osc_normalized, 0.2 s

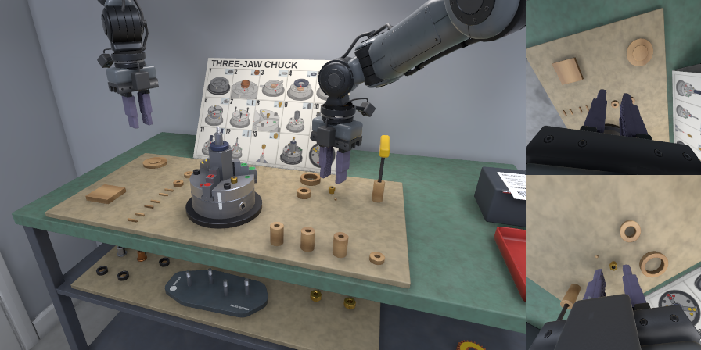R 385 -118 59, 0 0 -100, 45 89 0, 30. L 331 331 160, 0 0 -100, 92 -40 0, 24. Base. Camera -302 -206 382, 85 31 -43, 34 -94 -2

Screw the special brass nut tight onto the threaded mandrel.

[0.003, -0.002, -0.091, 0.002, 0.001, -0.024, 0.36, 0.000, 0.000, 0.000, 0.000, 0.000, 0.000, 0.49, 0.000, 0.000, 0.000]
